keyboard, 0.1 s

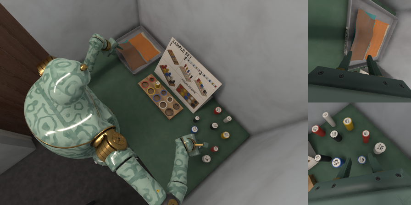R 252 1056 117, 57 82 10, 20 -2 -98, 50. L -254 1025 745, 41 85 32, 69 -52 50, 45. Base. Camera 1164, -1 94 34, 100 1 0

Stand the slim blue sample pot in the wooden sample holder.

R> f4
